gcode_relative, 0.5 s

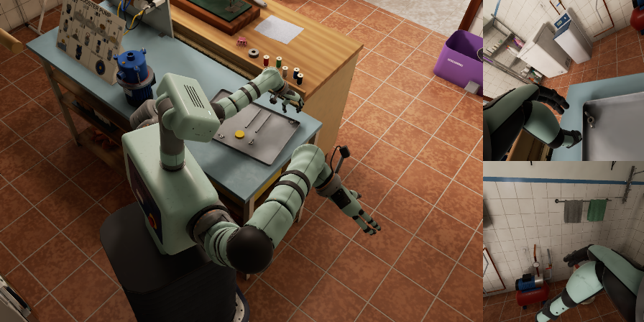R 370 -393 479, 68 -20 -71, -26 -96 2, 81, tips 13 -10 103, 18 89 104, 3 90 105. L 669 299 69, 0 0 -100, -92 40 0, 39, tips 13 -14 104, 20 -65 105, 5 -65 105. Base. Camera -208 -745 1438, 32 53 -79, 86 -51 1

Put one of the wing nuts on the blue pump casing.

T2 G91 G1 X-2.2 Y5.5 Z-0.3 A-0.1 B0.0 C0.5 S39.3
M100 (base) 0.0 0.0 -0.2
